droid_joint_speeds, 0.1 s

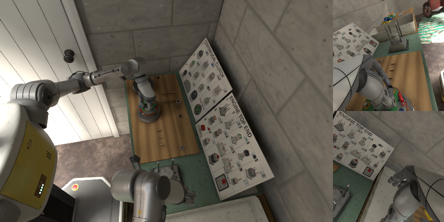R joints 78 53 -53 118 -118 96 -105, 553 -96 311, 0 0 -100, 100 0 0, 104, tips 9 -10 133, 25 112 135, 7 113 135, -11 113 131. L joints 1 49 14 119 87 -91 -25, 461 407 121, -13 -14 -98, -61 79 -3, 0, tips 18 -38 122, 19 -62 124, 7 -48 69, -11 -46 62. Torso joints 732. Base. Camera 511 -262 1041, 6 57 -82, 100 -7 2

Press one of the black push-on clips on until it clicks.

[0.00, 0.00, 0.00, 0.00, 0.00, 0.00, 0.00, 0.00, 0.000, 0.000, 0.000, 0.000, 0.000, 0.000, 0.000, 0.000, 0.000, 0.000, 0.000, 0.000, -0.02, -0.02, -0.02, 0.00, -0.03, 0.02, -0.02, 1.00, 0.000, 0.000, 0.000, 0.000, 0.000, 0.000, 0.000, 0.000, 0.000, 0.000, 0.000, 0.000, 0.000, 0.000, 0.000, 0.00]
